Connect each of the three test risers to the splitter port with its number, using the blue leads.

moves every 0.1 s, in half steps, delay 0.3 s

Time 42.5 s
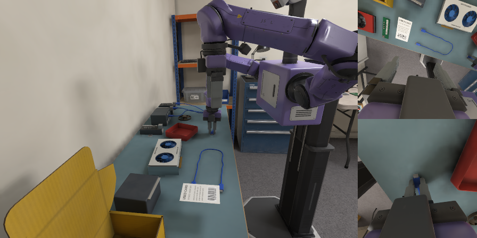C522 R540627504500600500403500525016e558531575 L524545390500600500502500600094e601515365

R455422536500562500500e532456526
R436432549500578500500e530464526
R417456563500590500500e524474520
R403480572502594500500e513488513
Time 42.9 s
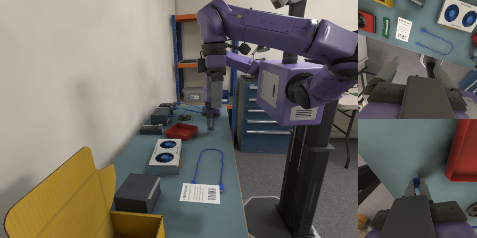C522 R538620505500600500407500537016e561527577 L524545390500600500502500600094e601515365

R396498576502594500500e504498506
R394504579500592500500e498504500
R394506581500592500500e494508494
R394508581500588502500e487512489
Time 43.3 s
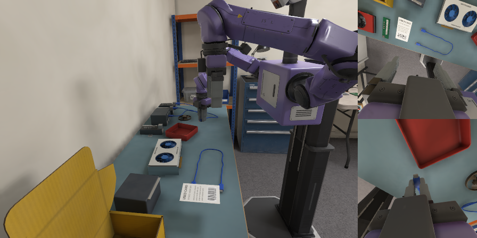C522 R525610515500600500437500578016e565522581 L525545390500600500502500600094e601515365

R400516576502574502500e481522485
R409526567502558502500
R432530552500534500500
R455528534500516502500
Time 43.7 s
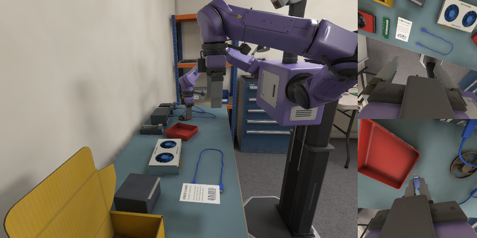C522 R507611529501600499489501599016e564523580 L524545390500600500502500600094e601515365

R475518518
hold
hold
hold
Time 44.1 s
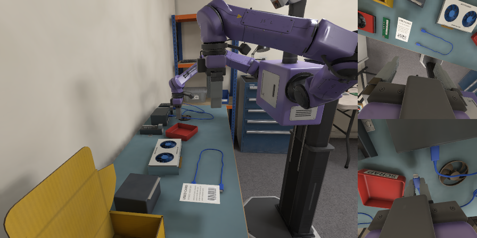C522 R493616539501600500516500599016e560528578 L524545390500600500502500600094e601515365

hold
hold
hold
hold
hold
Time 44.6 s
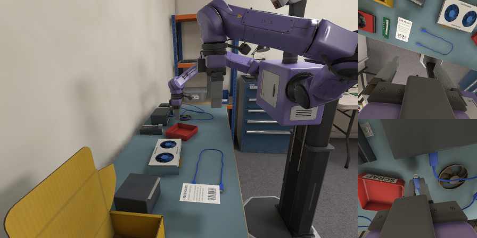C522 R492617540500600500515500599016e560529578 L524545390500600500502500600094e601515365

R482500505
R465500511
R453500512
R452500508
R462500505
R474500504500500500500
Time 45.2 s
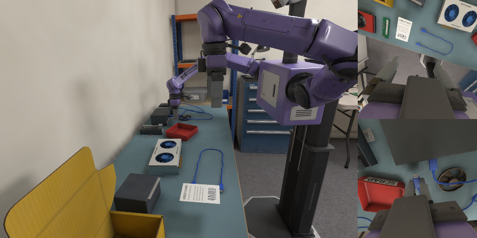C522 R488617541500600500515500599016e559530576 L525545390500600500502500600094e601515365

R482498503
R484500503
R482498503
R480500504
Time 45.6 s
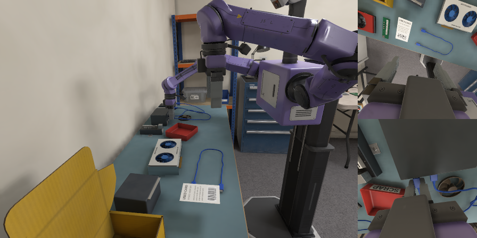C522 R482617542500600500515500599016e556534572 L524545390500600500502500600094e601515365

R476500504
R470500504
R470500504
L492502501
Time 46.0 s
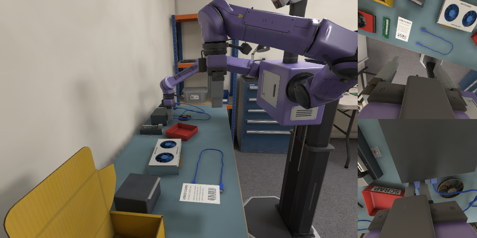C522 R480617543501600500515500599016e555536570 L525545390500600500502500600094e601515365

R488500501
R496500500e507490515
R500500500e508490519
R504500500 L496502500
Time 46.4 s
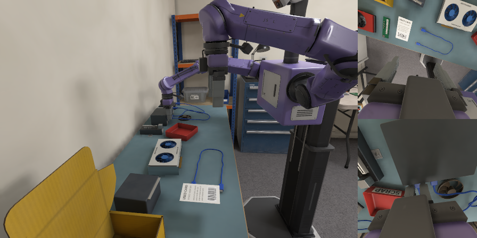C522 R479617543502600500515500599016e553538567 L526545390500600500502500600094e601515365

R504500500 L498500500
hold
hold
hold
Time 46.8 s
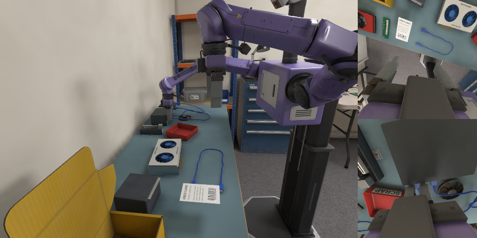C522 R479617543500600500515500599016e554537570 L524545390500600500502500600094e601515365

R504500500500500498514
hold
hold
hold
R500498500
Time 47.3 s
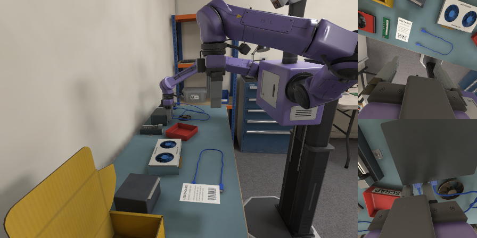C522 R479617543500600500515500599030e555537570 L524545390500600500502500600094e601515365

R504488500
R510474499500500502503
R524452496
R536434495500500500507
R548416494
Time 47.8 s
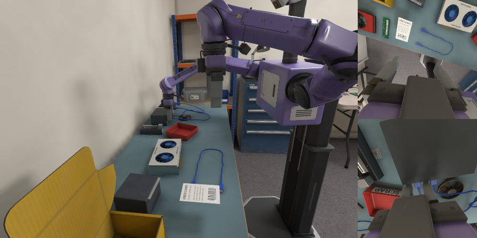C522 R480617543501600500515500599030e555537570 L524545390500600500502500600094e601515365

R556408492500500498508e541438533
R559406491e545440535
R558410491e545446531
R546428494e538458521
